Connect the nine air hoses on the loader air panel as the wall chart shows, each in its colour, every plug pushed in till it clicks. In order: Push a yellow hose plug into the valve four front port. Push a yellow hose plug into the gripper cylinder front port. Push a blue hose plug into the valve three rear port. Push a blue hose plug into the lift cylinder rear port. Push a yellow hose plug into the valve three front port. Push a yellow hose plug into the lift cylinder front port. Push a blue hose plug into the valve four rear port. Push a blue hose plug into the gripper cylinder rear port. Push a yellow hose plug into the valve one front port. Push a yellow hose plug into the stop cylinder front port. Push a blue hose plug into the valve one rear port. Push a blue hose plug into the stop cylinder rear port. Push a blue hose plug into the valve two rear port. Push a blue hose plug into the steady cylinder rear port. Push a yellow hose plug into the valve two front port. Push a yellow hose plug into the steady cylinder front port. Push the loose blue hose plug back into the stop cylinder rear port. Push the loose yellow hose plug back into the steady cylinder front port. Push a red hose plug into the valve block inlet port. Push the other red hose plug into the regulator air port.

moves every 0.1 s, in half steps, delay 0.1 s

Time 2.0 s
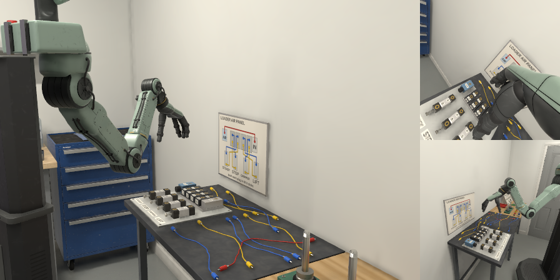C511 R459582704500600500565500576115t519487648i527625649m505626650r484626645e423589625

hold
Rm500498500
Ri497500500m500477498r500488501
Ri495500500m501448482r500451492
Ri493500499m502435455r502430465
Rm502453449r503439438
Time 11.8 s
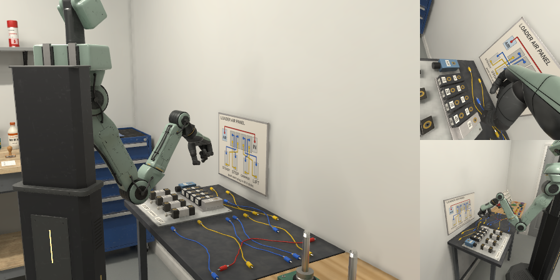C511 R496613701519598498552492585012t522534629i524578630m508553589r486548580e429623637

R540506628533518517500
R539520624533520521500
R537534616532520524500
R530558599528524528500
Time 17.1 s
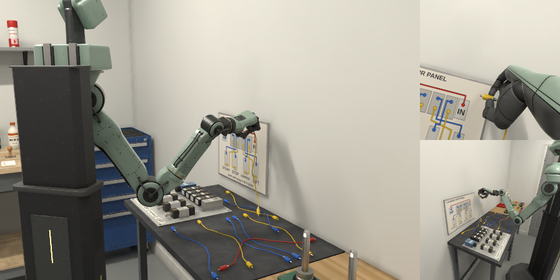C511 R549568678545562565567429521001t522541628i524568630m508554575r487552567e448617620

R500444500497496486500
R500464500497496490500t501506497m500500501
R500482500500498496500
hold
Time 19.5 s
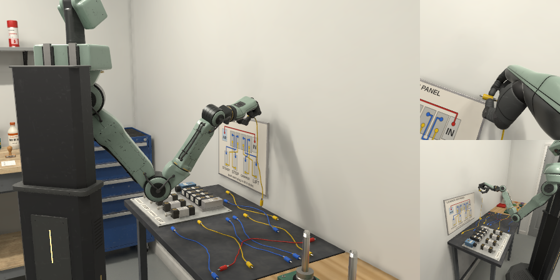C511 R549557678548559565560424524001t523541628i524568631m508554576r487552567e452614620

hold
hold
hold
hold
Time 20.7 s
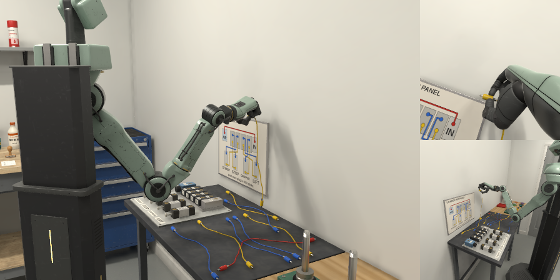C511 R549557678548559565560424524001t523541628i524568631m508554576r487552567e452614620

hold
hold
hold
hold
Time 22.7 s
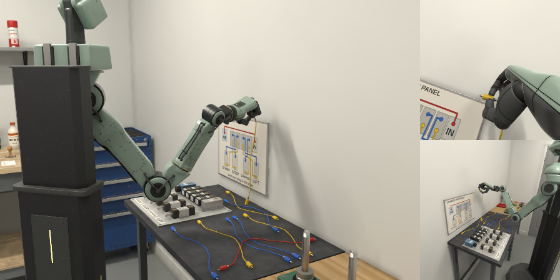C511 R549557678548559565560424524001t523541628i524568631m508554576r487552567e452614620

hold
hold
hold
hold
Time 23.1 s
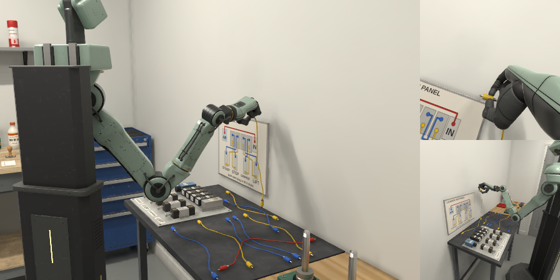C511 R549557678548559565560424524001t523541628i524568631m508554576r487552567e452614620

hold
hold
hold
hold
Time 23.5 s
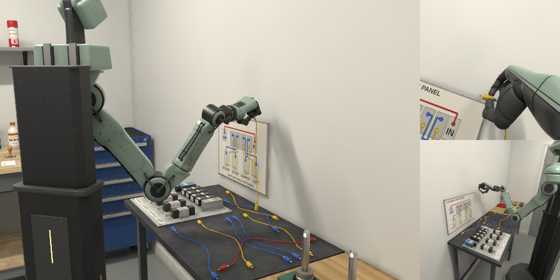C511 R549557678548559565560424524001t523541628i524568631m508554576r487552567e452614620

hold
Rt501505498
hold
hold
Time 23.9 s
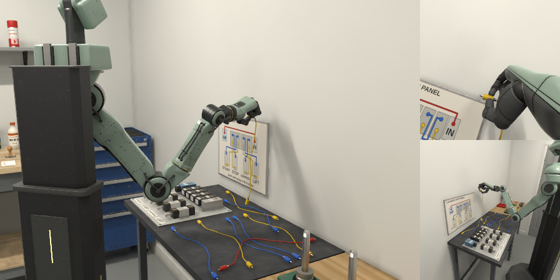C511 R549557678548559565560424524001t523541628i524568631m508554576r487552567e452614620

hold
hold
hold
hold
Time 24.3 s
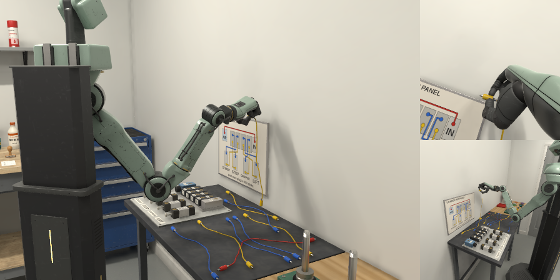C511 R549557678548559565560424524001t523541628i524568631m508554576r487552567e452614620

hold
hold
hold
hold
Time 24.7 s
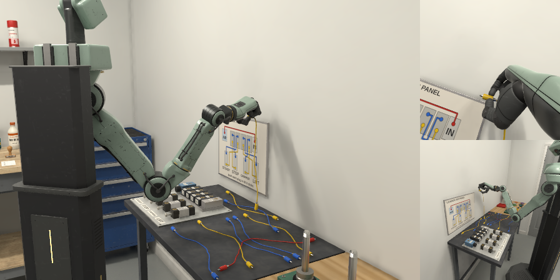C511 R549557678548559565560424524001t523541628i524568631m508554576r487552567e452614620

hold
hold
hold
hold
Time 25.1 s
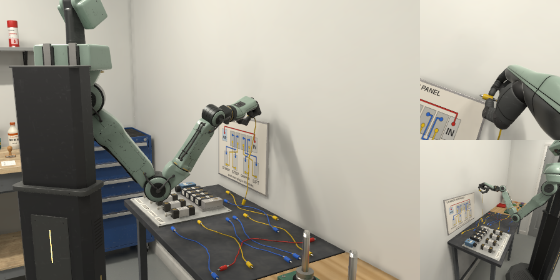C511 R549557678548559565560424524001t523541628i524568631m508554576r487552567e452614620

hold
hold
hold
hold
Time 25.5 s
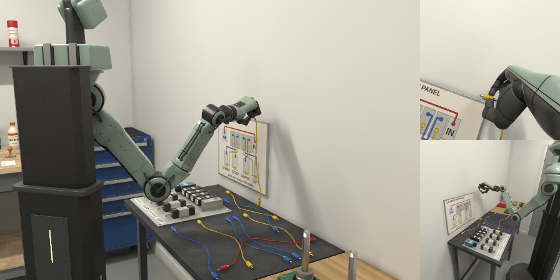C511 R549557678548559565560424524001t523541628i524568631m508554576r487552567e452614620

hold
hold
hold
hold
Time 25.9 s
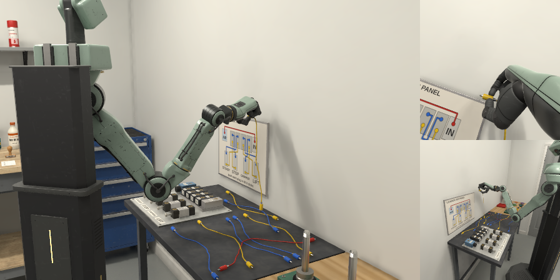C511 R549557678548559565560424524001t523541628i524568631m508554576r487552567e452614620

hold
hold
hold
hold
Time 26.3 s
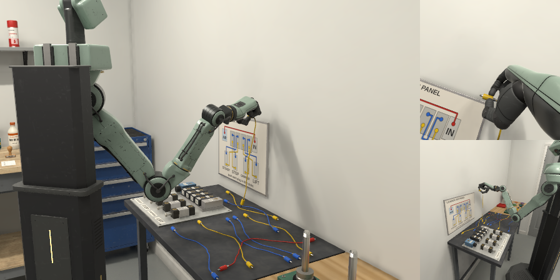C511 R549557678548559565560424524001t523541628i524568631m508554576r487552567e452614620

hold
hold
hold
hold
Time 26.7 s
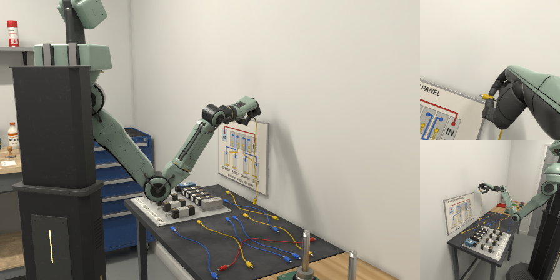C511 R549557678548559565560424524001t523541628i524568631m508554576r487552567e452614620

hold
hold
hold
hold
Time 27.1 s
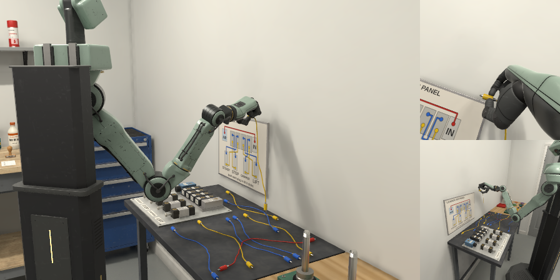C511 R549557678548559565560424524001t523541628i524568631m508554576r487552567e452614620

hold
hold
hold
hold
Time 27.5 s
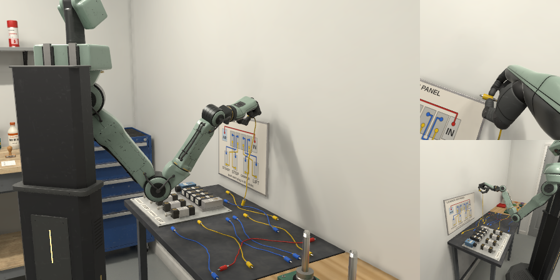C511 R549557678548559565560424524001t523541628i524568631m508554576r487552567e452614620

hold
hold
hold
hold
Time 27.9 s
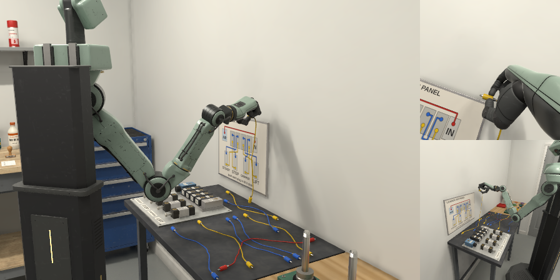C511 R549557678548559565560424524001t523541628i524568631m508554576r487552567e452614620

hold
hold
hold
hold
